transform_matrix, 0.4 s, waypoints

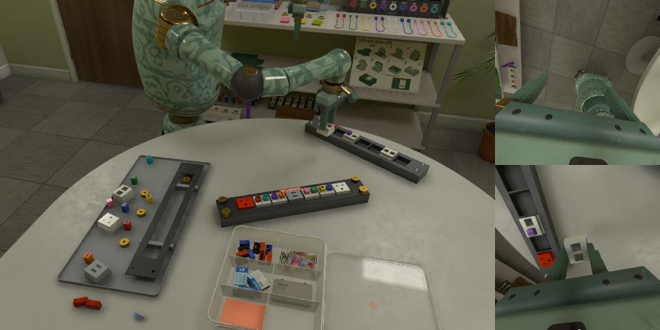R 588 -233 110, -1 -1 -100, -51 -86 1, 36. L 435 293 234, 0 0 -100, 0 -100 0, 110. Base. Camera 528 -1351 763, -14 78 -61, 98 19 1
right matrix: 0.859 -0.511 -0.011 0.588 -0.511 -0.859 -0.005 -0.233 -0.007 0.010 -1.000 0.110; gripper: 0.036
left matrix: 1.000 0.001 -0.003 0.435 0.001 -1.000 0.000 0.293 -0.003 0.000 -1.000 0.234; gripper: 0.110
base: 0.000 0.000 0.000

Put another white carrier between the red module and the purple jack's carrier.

right matrix: 0.833 -0.553 -0.004 0.644 -0.553 -0.833 -0.005 -0.156 -0.001 0.006 -1.000 0.100; gripper: 0.026
left matrix: 1.000 0.001 -0.004 0.434 0.001 -1.000 -0.002 0.293 -0.004 0.002 -1.000 0.234
